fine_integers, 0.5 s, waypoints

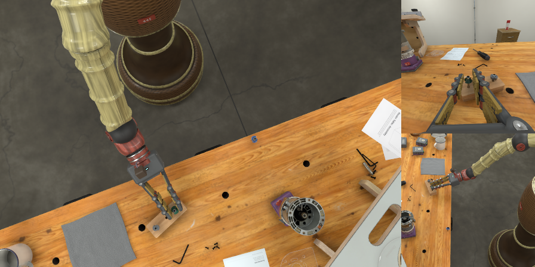R 814 -128 70, 92 16 -35, 16 -99 -4, 23. Camera 745 -13 940, -13 5 -99, 36 93 0
81413,-12762,7044,-24804,-1646,-17086,2318

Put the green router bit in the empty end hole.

81395,-12766,6023,-24808,-1643,-17079,1418
